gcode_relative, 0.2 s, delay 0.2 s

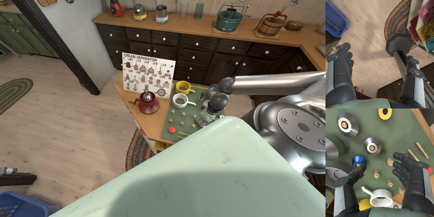R 255 -412 92, 0 0 -100, -5 100 0, 63, tips 0 -41 145, 23 39 147, 0 40 147, -23 39 147. L 348 437 365, 0 0 -100, 0 -100 0, 126, tips 0 76 145, 23 -74 147, 0 -74 147, -23 -74 147. Base. Head -29 57. Camera 113 -34 740, 47 -26 -84, -48 -88 0

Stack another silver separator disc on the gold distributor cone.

T1 G91 G1 X-4.7 Y-3.4 Z-2.7 A0.0 B0.0 C0.0 S63.0
T2 G91 G1 X0.4 Y0.0 Z-0.1
